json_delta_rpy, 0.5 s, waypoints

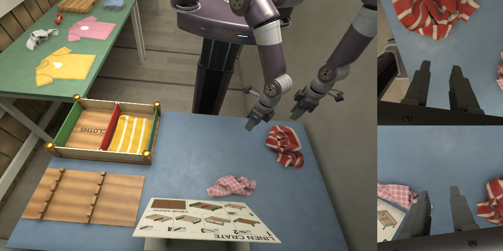R 422 189 1052, -1 -1 -100, -84 54 0, 30. L 331 368 1074, 0 0 -100, 98 -21 0, 30. Base. Camera 883 -21 1644, -55 -6 -83, -21 98 6

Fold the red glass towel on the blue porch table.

{"right": {"position": {"x": -0.4, "y": 0.1, "z": 0.3}}, "left": {"position": {"x": -0.2, "y": -0.1, "z": 0.1}, "rotation": {"roll": 0.1, "pitch": 0.0, "yaw": 0.0}}, "base": {"forward": -1.6, "left": 51.8, "turn_left": 0.5}}
